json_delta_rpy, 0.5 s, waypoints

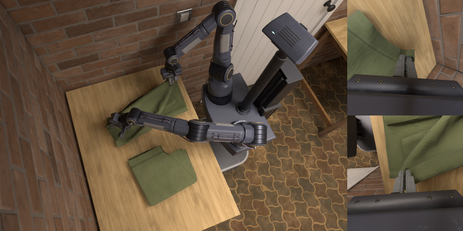R 329 -271 125, 0 12 -99, 100 0 0, 4. L 726 -149 87, 56 -31 -77, 59 -50 63, 3. Base. Camera 674 417 1448, -20 -34 -92, -93 37 6

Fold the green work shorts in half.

{"right": {"position": {"x": 2.1, "y": 33.0, "z": 41.3}, "rotation": {"roll": 4.7, "pitch": 0.2, "yaw": -0.4}, "grip": 0.02}, "left": {"position": {"x": 1.5, "y": 26.9, "z": 24.3}, "rotation": {"roll": 11.2, "pitch": -2.9, "yaw": -12.7}, "grip": 0.00}}
